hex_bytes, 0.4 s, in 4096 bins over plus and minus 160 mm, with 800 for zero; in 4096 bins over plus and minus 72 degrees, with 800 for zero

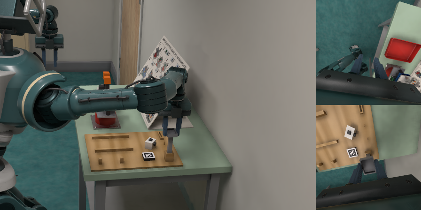R 102 817 1577, -1 100 0, 98 1 22, 34. L -396 743 1979, 0 100 -1, 98 1 21, 32. Base. Camera 930, 3 41 91, 100 -7 0

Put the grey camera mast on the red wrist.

86E7D2607800800800FFF800800800800800800B47800800800
